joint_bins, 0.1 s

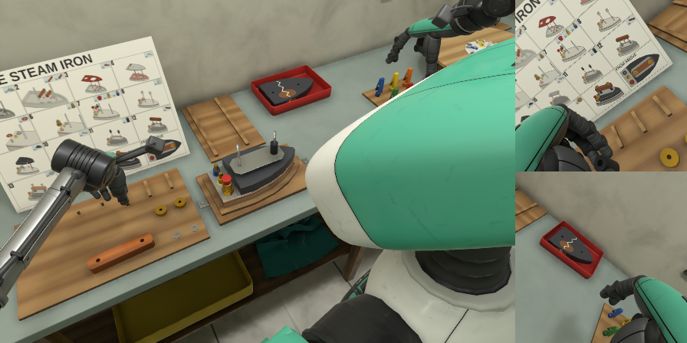R joints 99 112 -56 130 91 -80 32, 381 -419 242, 0 -1 -100, 98 -20 1, 96, tips 15 -12 123, 24 106 124, 6 106 125, -10 40 66, -21 40 59. L joints 117 58 -103 108 71 -59 45, 584 194 112, 0 0 -100, -98 20 0, 11, tips 15 -33 124, 21 -59 126, 4 -59 125, -13 -53 122, -28 -55 110. Torso joints 173. Base. Camera 73 240 655, 53 -40 -75, -63 -78 -2

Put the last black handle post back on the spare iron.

128 128 129 128 128 128 128 255 128 128 128 128 128 128 128 128 128 128 128 128 128 128 128 135 119 126 131 130 123 140 0 128 127 128 128 128 128 128 128 128 128 128 128 128 128 128 127 128 128 128
